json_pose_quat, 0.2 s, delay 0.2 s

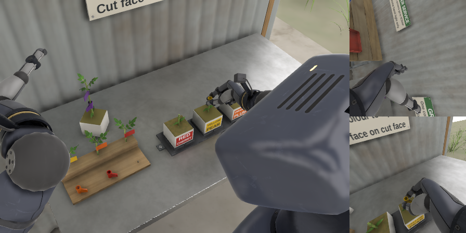R 558 -300 125, 52 53 -67, 71 -70 0, 0, tips 16 37 124, 16 58 126, 6 45 64, -10 43 57, -22 41 52. L 511 203 508, 83 -55 11, -55 -75 38, 96, tips 15 12 123, 21 -106 124, 4 -106 125, -13 -107 122, -28 -104 102. Camera 1 228 858, 56 -39 -73, -55 -83 2
{"right": {"position": [0.558, -0.300, 0.125], "rotation": [0.158, -0.842, -0.352, -0.377], "gripper": 0.000, "thumb": [0.016, 0.037, 0.124], "index": [0.016, 0.058, 0.126], "middle": [0.006, 0.045, 0.064], "ring": [-0.010, 0.043, 0.057], "little": [-0.022, 0.041, 0.052]}, "left": {"position": [0.511, 0.203, 0.508], "rotation": [0.350, 0.665, -0.067, 0.656], "gripper": 0.096, "thumb": [0.015, 0.012, 0.123], "index": [0.021, -0.106, 0.124], "middle": [0.004, -0.106, 0.125], "ring": [-0.013, -0.107, 0.122], "little": [-0.028, -0.104, 0.102]}}

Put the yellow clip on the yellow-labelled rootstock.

{"right": {"position": [0.558, -0.299, 0.142], "gripper": 0.012, "thumb": [0.016, 0.028, 0.124], "index": [0.015, 0.067, 0.125], "middle": [0.006, 0.044, 0.068], "ring": [-0.010, 0.043, 0.060], "little": [-0.022, 0.041, 0.055]}}
